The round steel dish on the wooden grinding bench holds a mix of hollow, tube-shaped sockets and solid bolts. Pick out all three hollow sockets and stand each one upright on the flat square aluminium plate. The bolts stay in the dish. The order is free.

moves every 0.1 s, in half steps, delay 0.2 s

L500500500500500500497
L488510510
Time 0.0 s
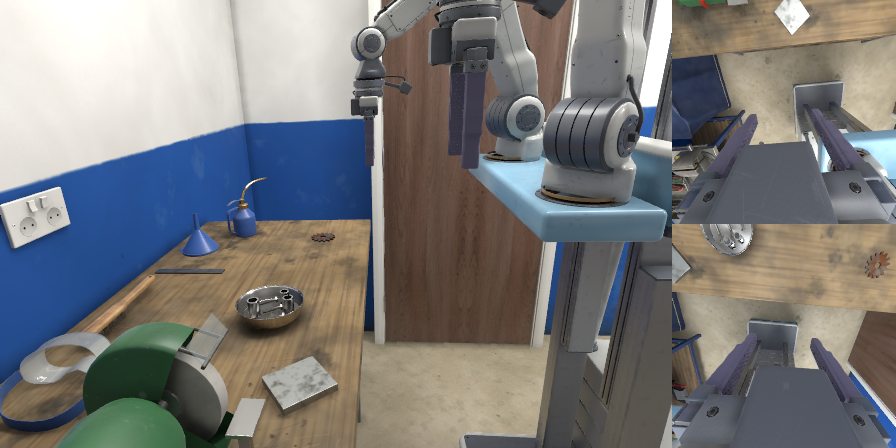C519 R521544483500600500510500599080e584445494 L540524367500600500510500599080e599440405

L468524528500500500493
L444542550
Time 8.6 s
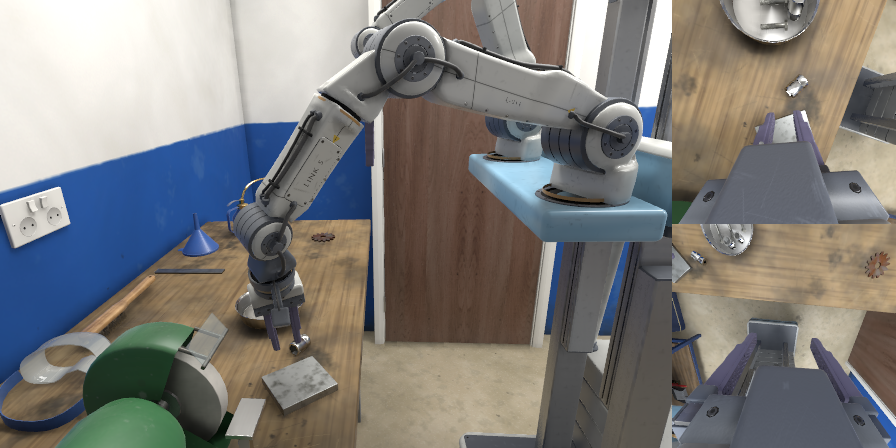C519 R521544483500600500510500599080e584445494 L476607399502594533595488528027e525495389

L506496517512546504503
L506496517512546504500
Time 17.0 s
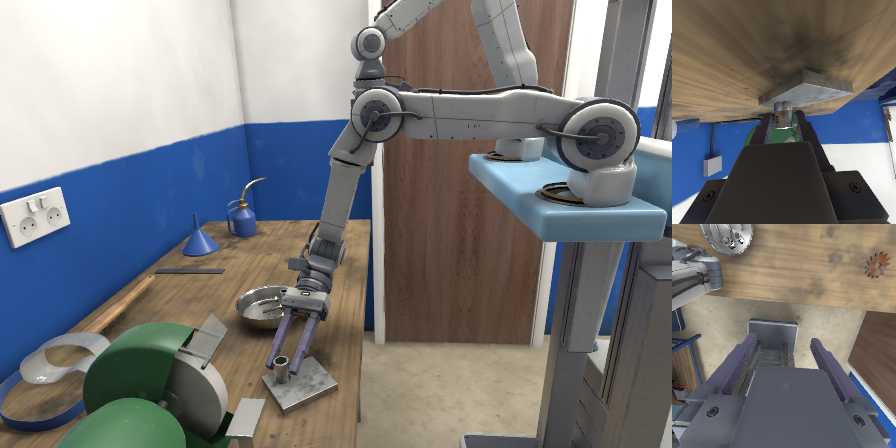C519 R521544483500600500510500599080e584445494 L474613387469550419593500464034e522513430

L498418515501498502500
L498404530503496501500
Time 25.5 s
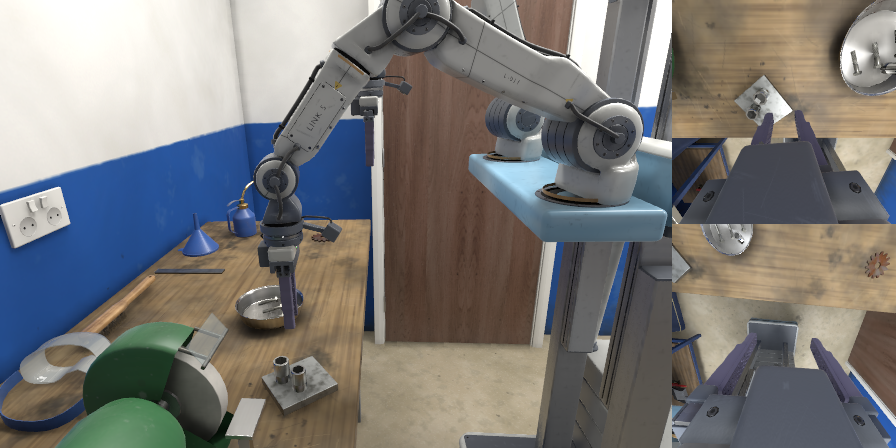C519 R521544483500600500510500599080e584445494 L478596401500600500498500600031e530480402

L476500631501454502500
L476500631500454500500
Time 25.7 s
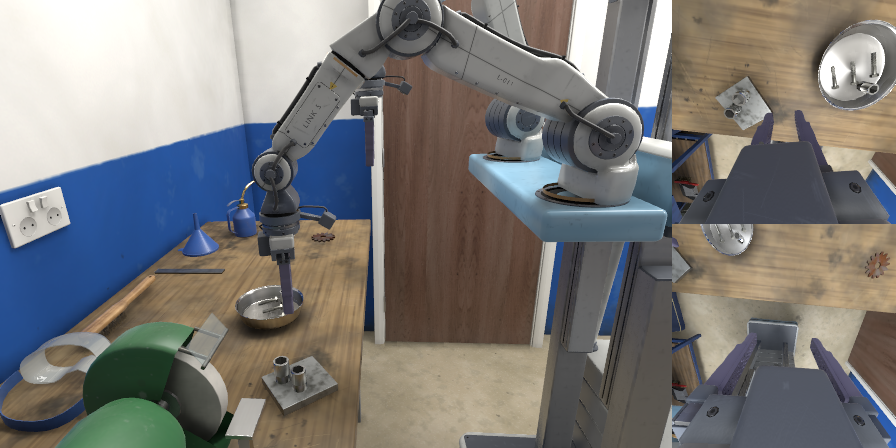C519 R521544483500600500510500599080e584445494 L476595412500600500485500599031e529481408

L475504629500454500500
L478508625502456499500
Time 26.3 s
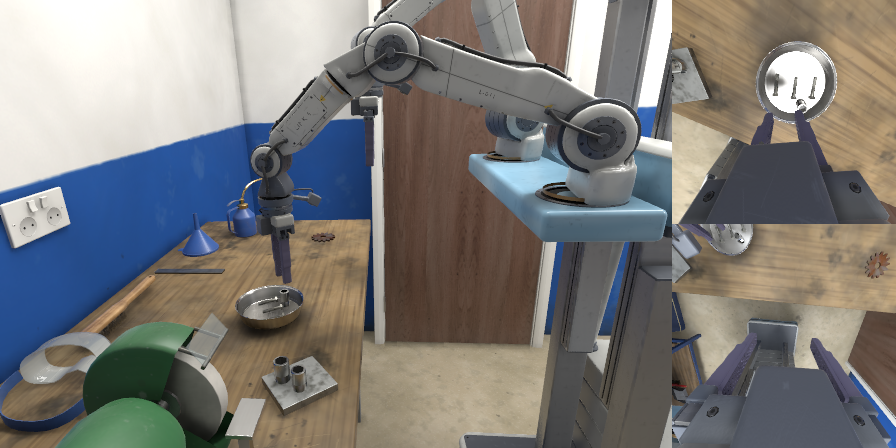C519 R521544483500600500510500599080e584445494 L470597443500600500450500586031e527490426

L497526518
L500518507
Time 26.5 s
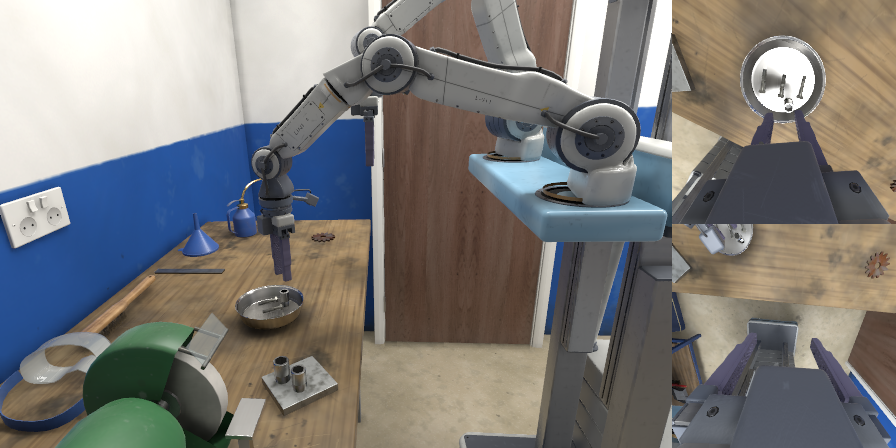C519 R521544483500600500510500599080e584445494 L469599448500600499445500583031e527494429

L499508503
hold
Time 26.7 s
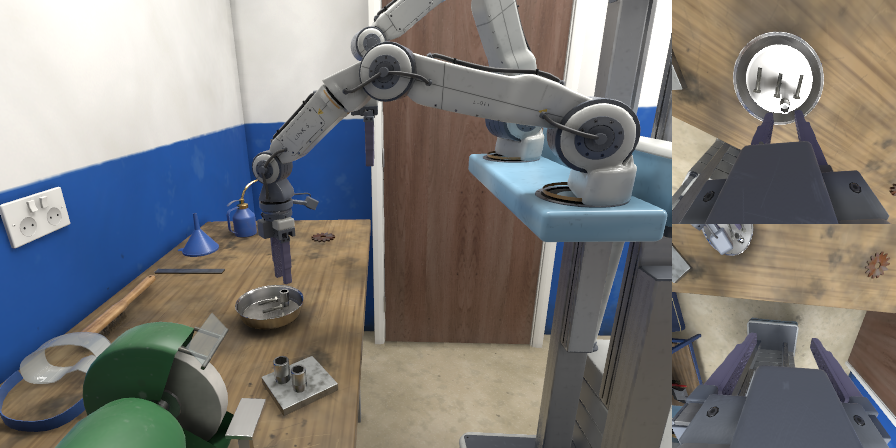C519 R521544483500600500510500599080e584445494 L469602450500600499444500583031e526496431

hold
hold
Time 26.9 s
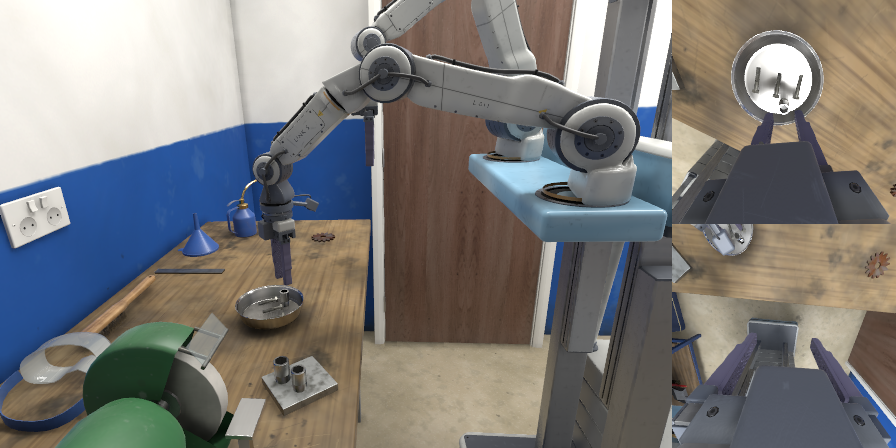C519 R521544483500600500510500599080e584445494 L469602450500600500444500583031e526497431

L500522500502498499500
L500544500
L502558499
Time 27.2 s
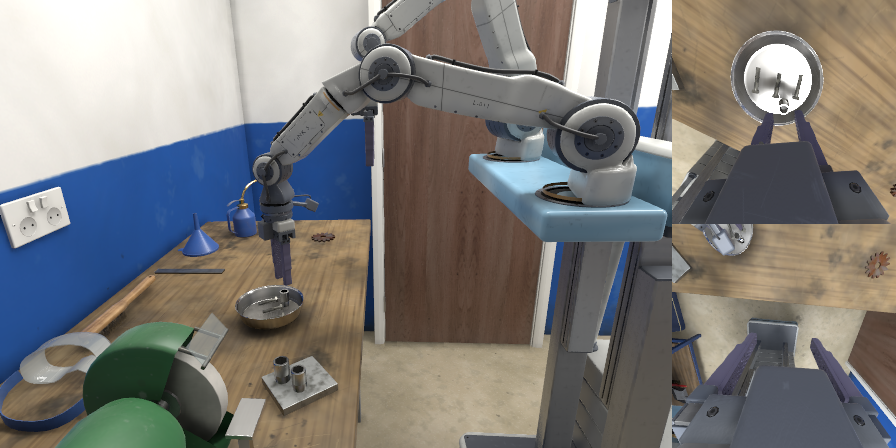C519 R521544483500600500510500599080e584445494 L468602450499600500444500583031e526497431

L500554500
L500536500
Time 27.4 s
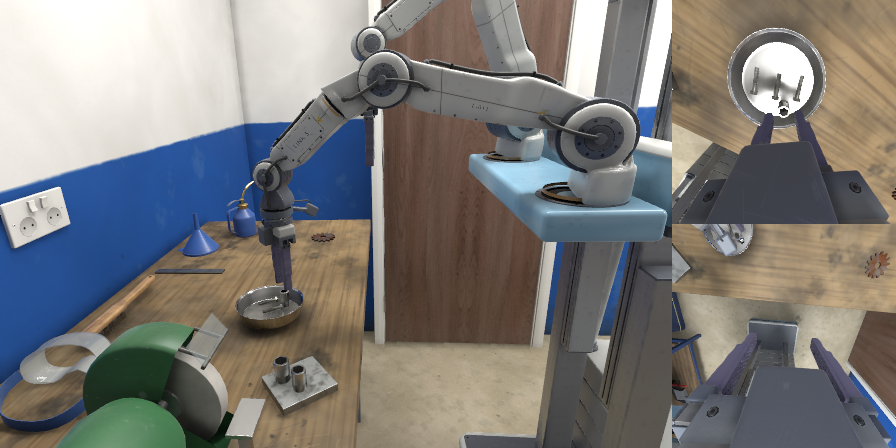C519 R521544483500600500510500599080e584445494 L468607450500600500444500583031e525499431

hold
hold
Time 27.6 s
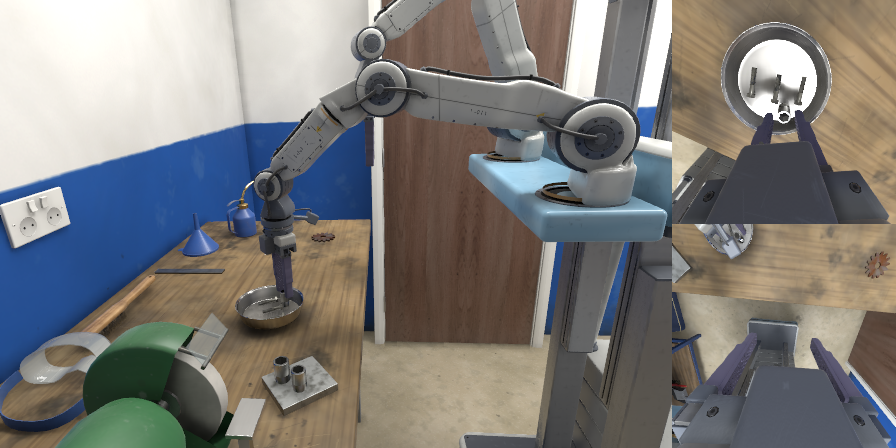C519 R521544483500600500510500599080e584445494 L469611450500600500444500583031e524503431

L500500500500500500469
hold
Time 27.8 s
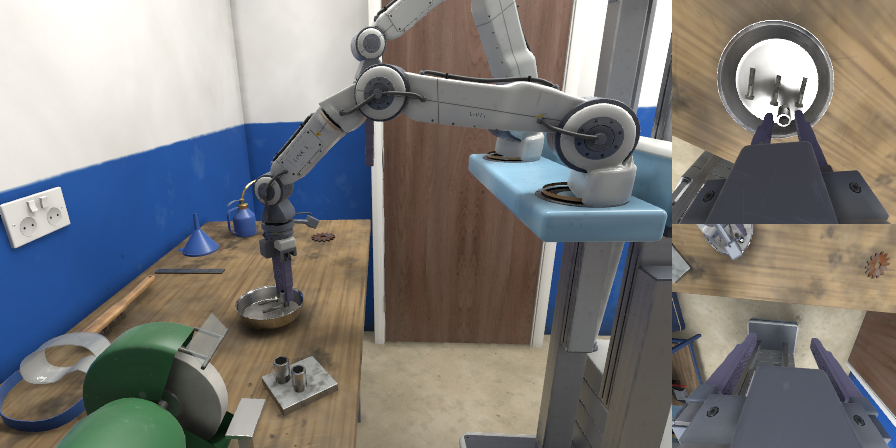C519 R521544483500600500510500599080e584445494 L468612450500600500444500583031e524504431

hold
hold
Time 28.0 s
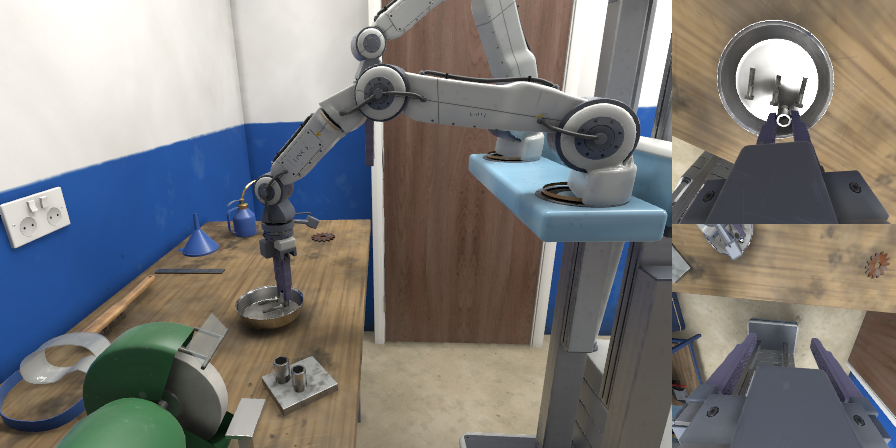C519 R521544483500600500510500599080e584445494 L468612450500600500444500583019e524504431

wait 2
L500474500
L501446497
L503412486
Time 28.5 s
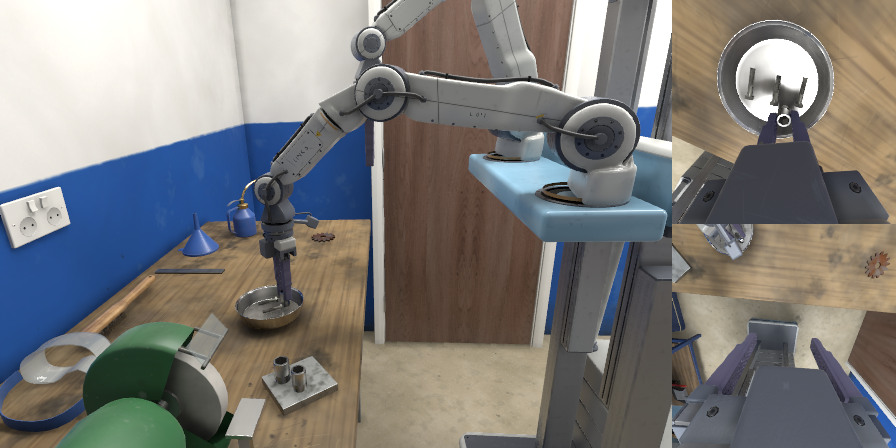C519 R521544483500600500510500599080e584445494 L468612450500600500444500583019e524505431

L510400468
L518414434
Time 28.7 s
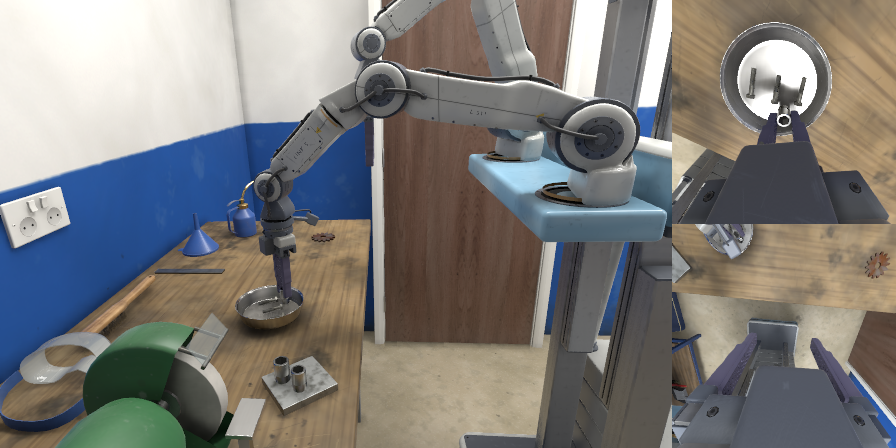C519 R521544483500600500510500599080e584445494 L468609450500600500444500583019e525502431

L527440405
L531470381
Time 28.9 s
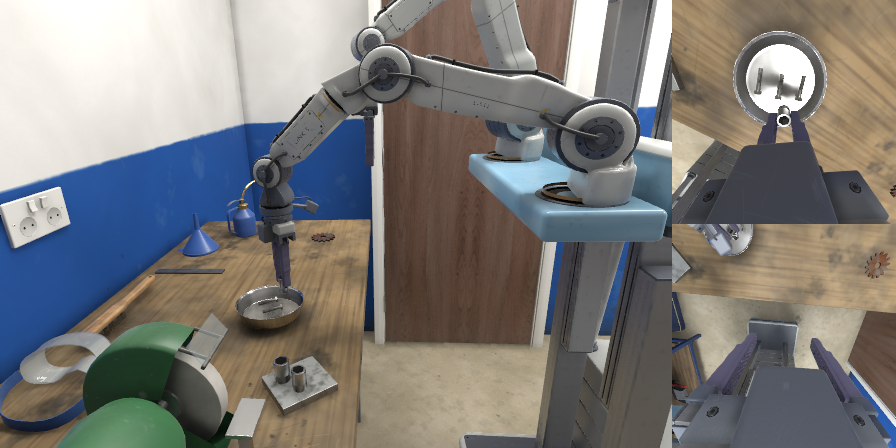C519 R521544483500600500510500599080e584445494 L469601448500600500444499583019e526495429

L535488372
L535500369
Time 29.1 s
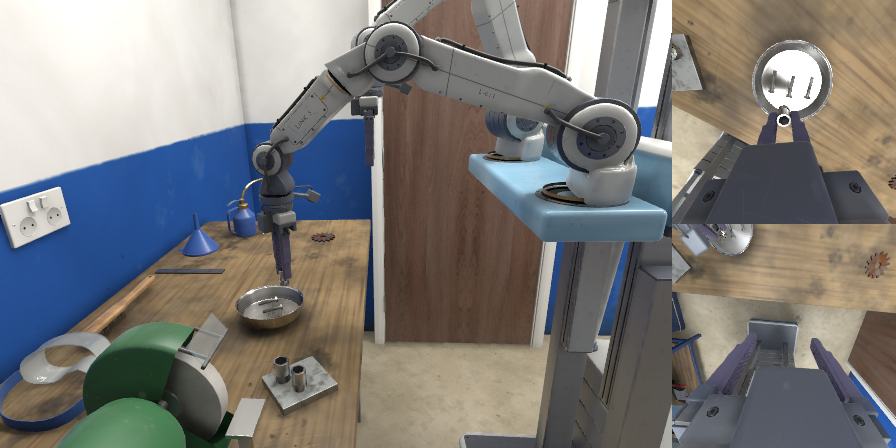C519 R521544483500600500510500599080e584445494 L471595441500600501444499583019e528488425

L537506368
L536510370
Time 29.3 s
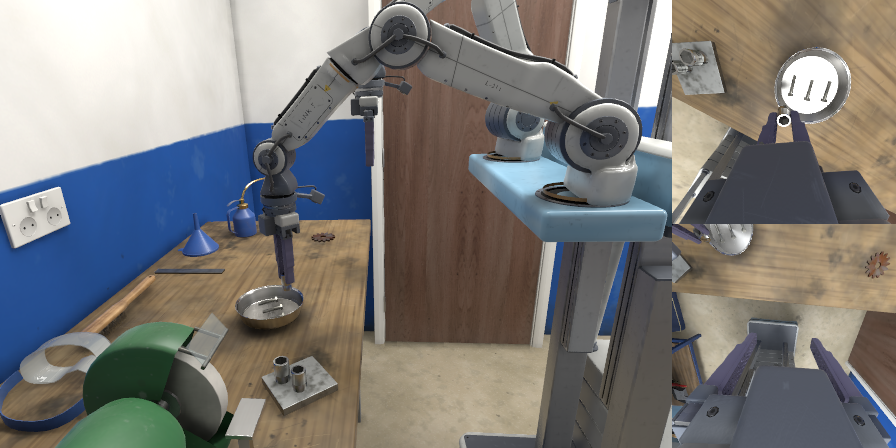C519 R521544483500600500510500599080e584445494 L474593430500600501444499583019e529483419

L536518370
L533536380
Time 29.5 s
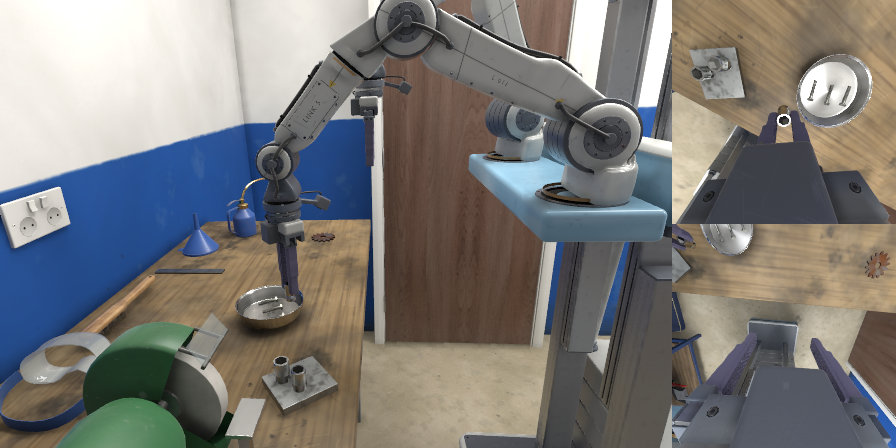C519 R521544483500600500510500599080e584445494 L477594420500600501444499583019e530480413

L530554391
L521572425
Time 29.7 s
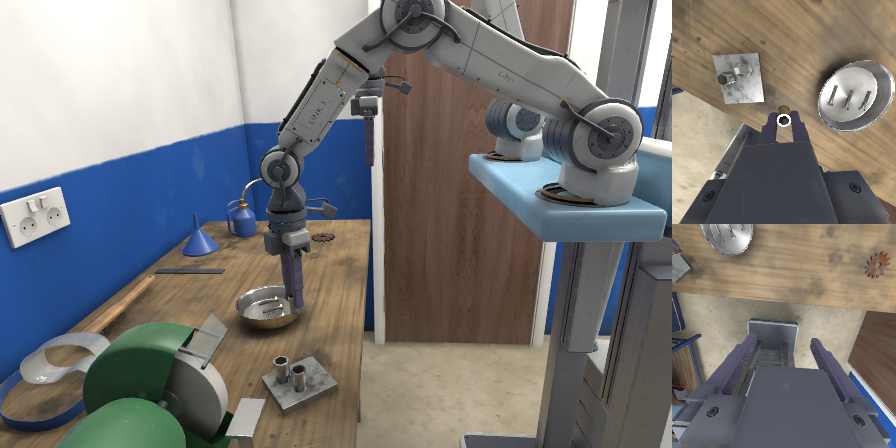C519 R521544483500600500510500599080e584445494 L480595409500600501444499583019e531478407

L513578456
L505570482
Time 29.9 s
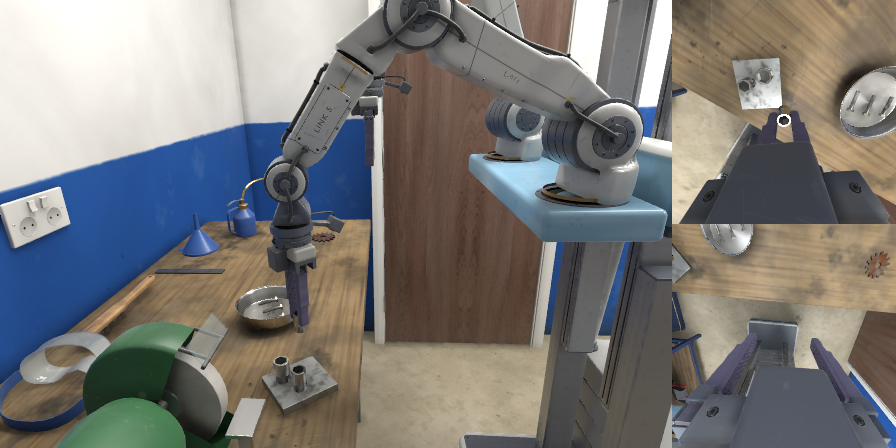C519 R521544483500600500510500599080e584445494 L483599399500600501444499583019e530480402

L501554494
L502532499
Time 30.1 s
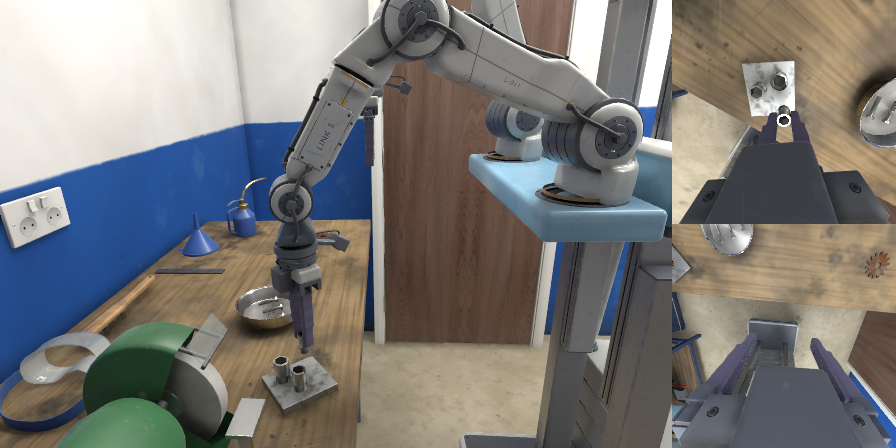C519 R521544483500600500510500599080e584445494 L484606394500600501444500583019e528483399

L500514500
hold
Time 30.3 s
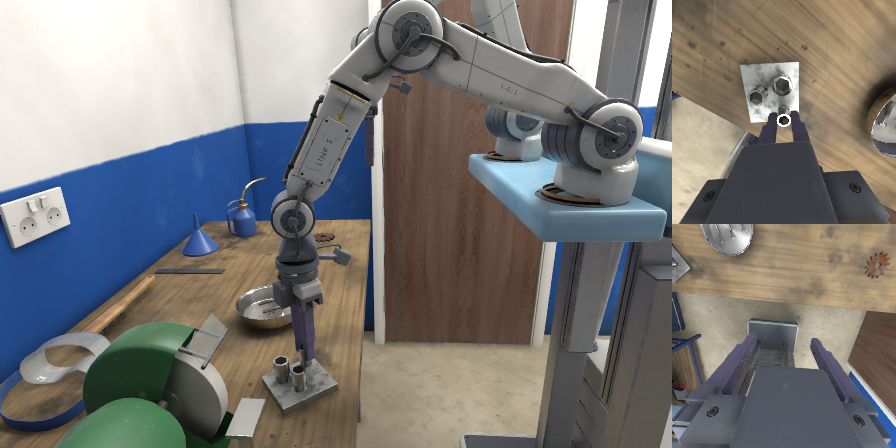C519 R521544483500600500510500599080e584445494 L484611394500600500444500583019e526487398

hold
L500502500500502500512
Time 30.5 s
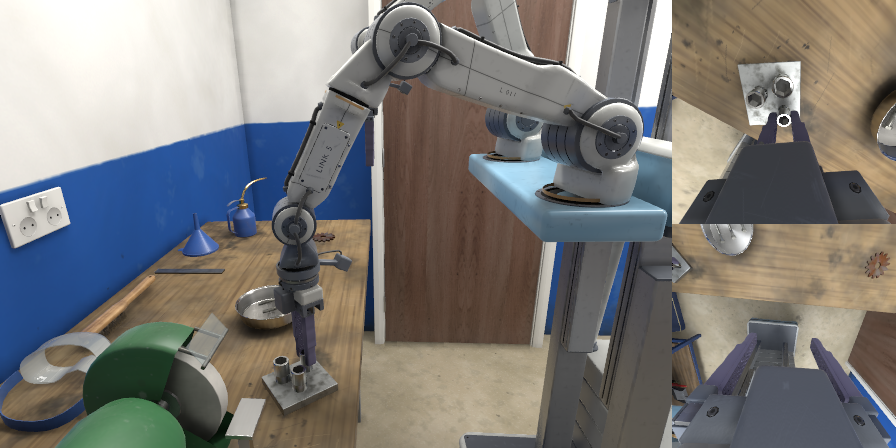C519 R521544483500600500510500599080e584445494 L485612394500600500444500583019e526488398

hold
hold
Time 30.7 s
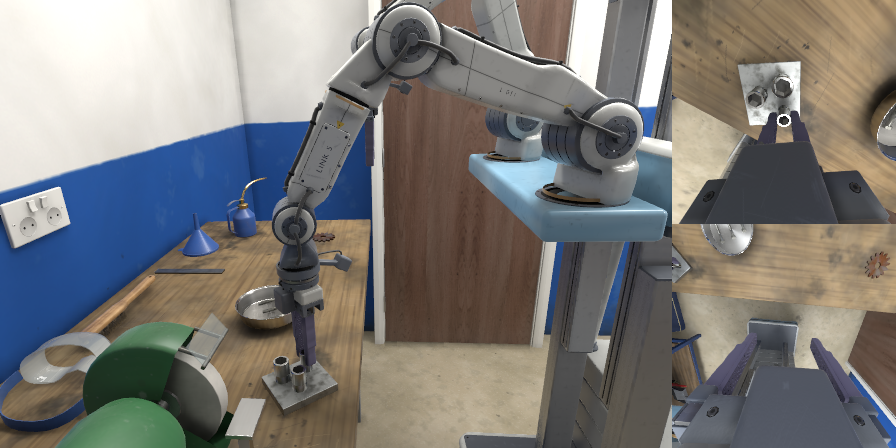C519 R521544483500600500510500599080e584445494 L485612394500600500444500583019e526488398

hold
L500494500
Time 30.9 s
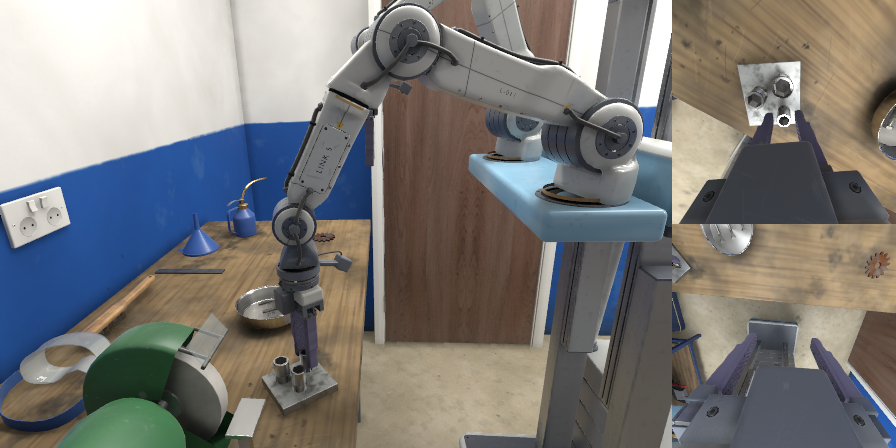C519 R521544483500600500510500599080e584445494 L485613394500600500444500583031e526489398

L500474500
L501446502500498500512
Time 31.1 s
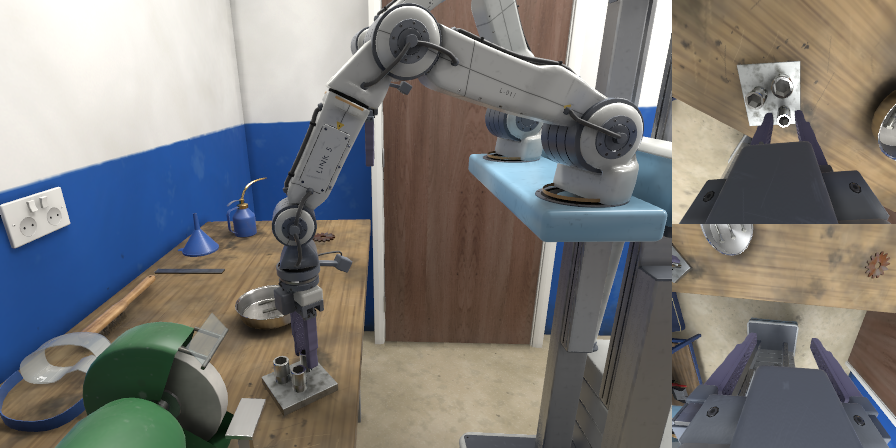C519 R521544483500600500510500599080e584445494 L485613394500600500445500583031e526489398

L510416501
L522396498500500500523
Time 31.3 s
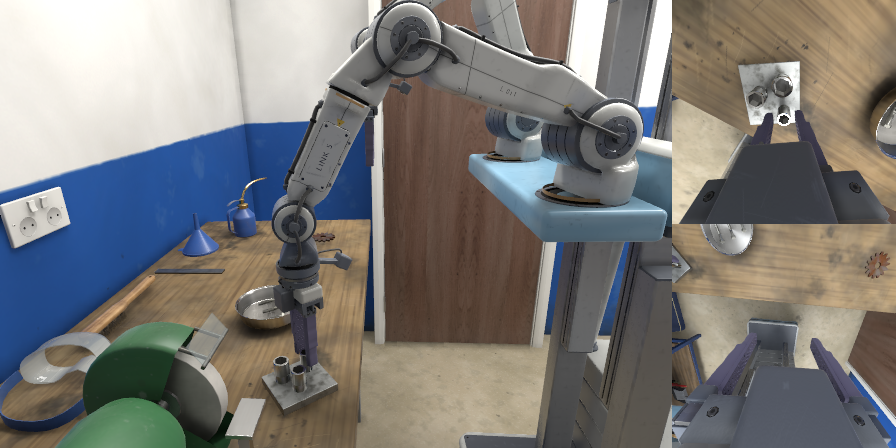C519 R521544483500600500510500599080e584445494 L484611394500600500444500583035e526488398

L541392493
L554398492500500500513
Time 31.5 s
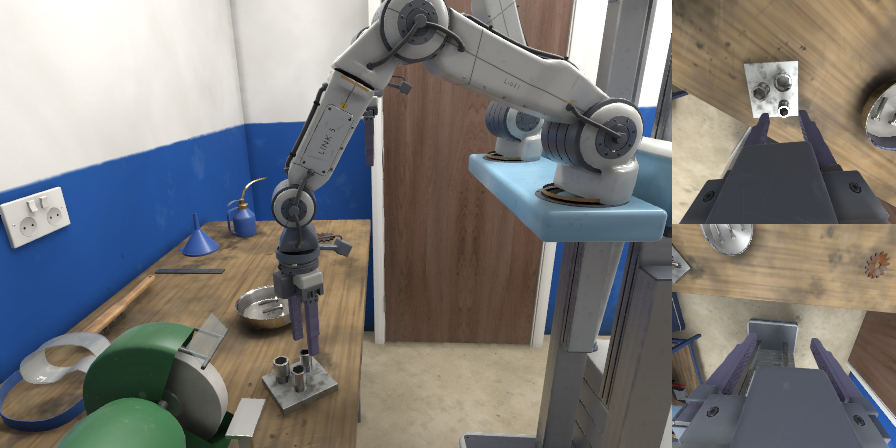C519 R521544483500600500510500599080e584445494 L485603394500600500444500583057e529483398

L558418494
L553438495
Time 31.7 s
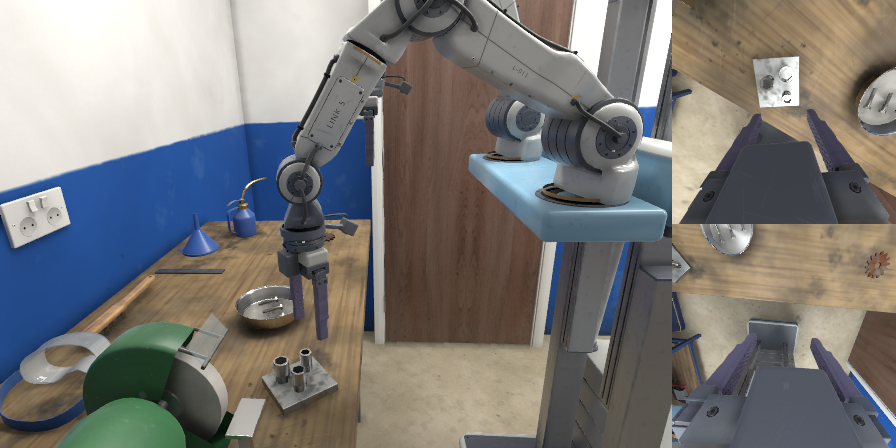C519 R521544483500600500510500599080e584445494 L489594393500600500444500583079e533475398

L536464496499500498500
L519482497
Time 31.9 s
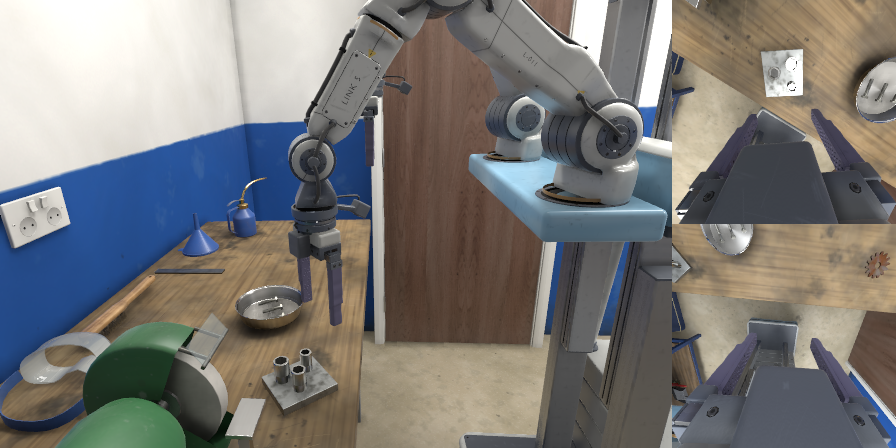C519 R521544483500600500510500599080e584445494 L494587393499600500444499583080e539468398

hold
hold
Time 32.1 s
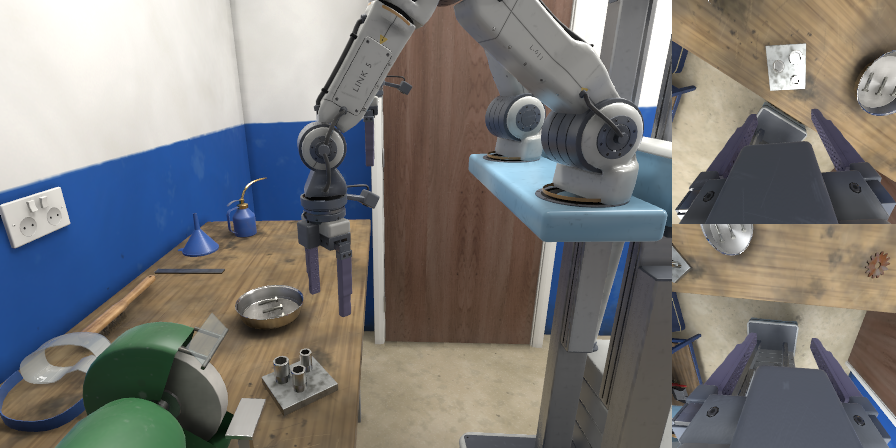C519 R521544483500600500510500599080e584445494 L497584392499600500444500583080e543464398

hold
hold
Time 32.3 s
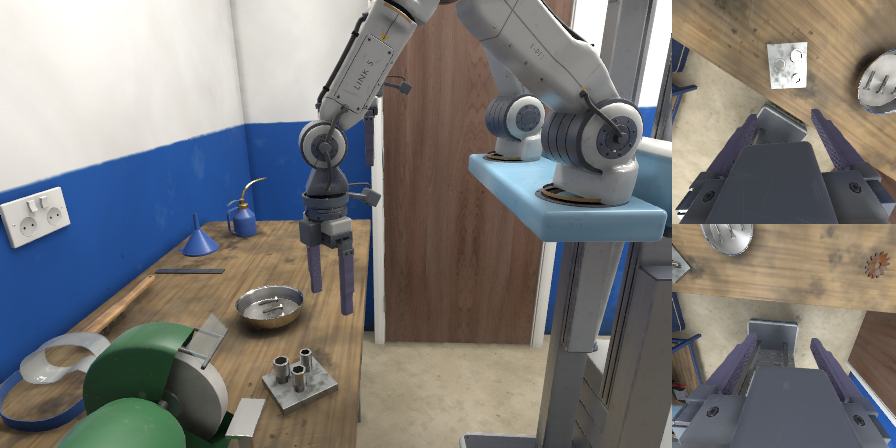C519 R521544483500600500510500599080e584445494 L497584392500600500444500583080e543464398

hold
hold
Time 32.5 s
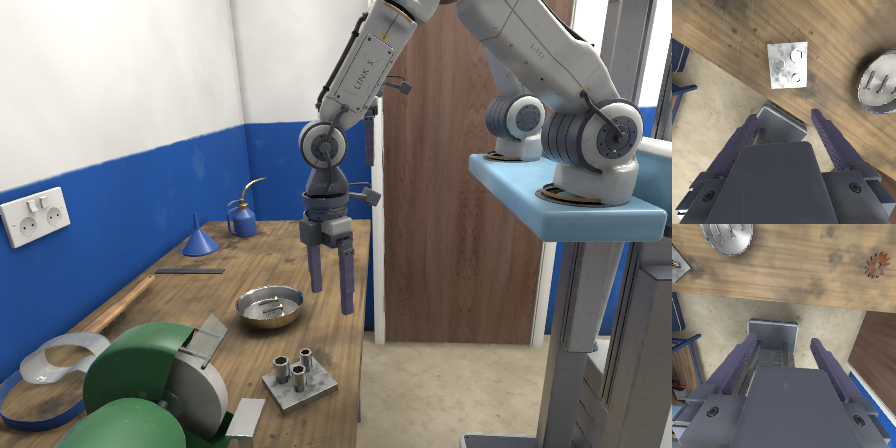C519 R521544483500600500510500599080e584445494 L497584392500600500444500583080e543464399

hold
hold
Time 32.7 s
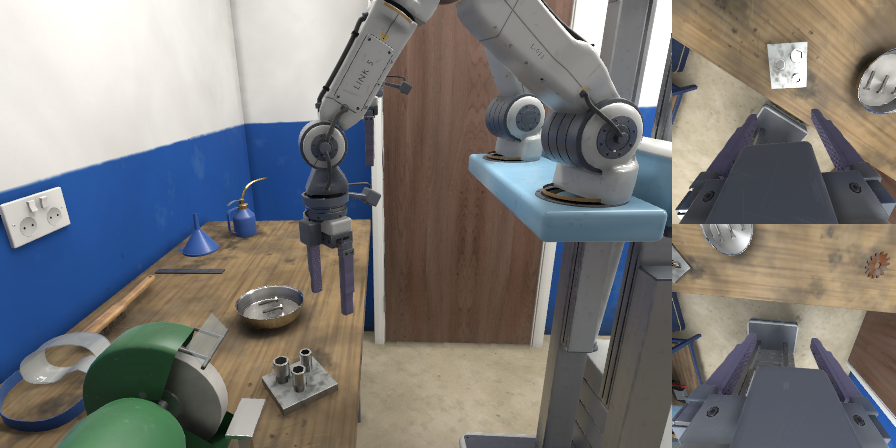C519 R521544483500600500510500599080e584445494 L497584392500600500444500583080e543464399

hold
hold
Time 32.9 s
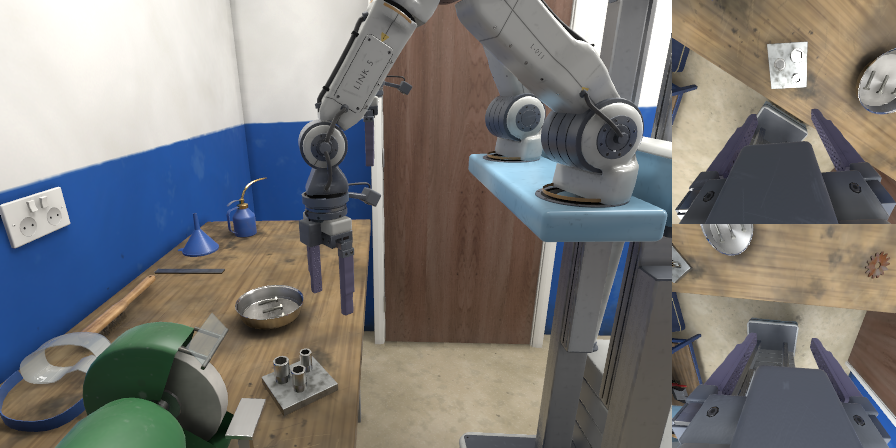C519 R521544483500600500510500599080e584445494 L497584392500600500444500583080e543464399

done
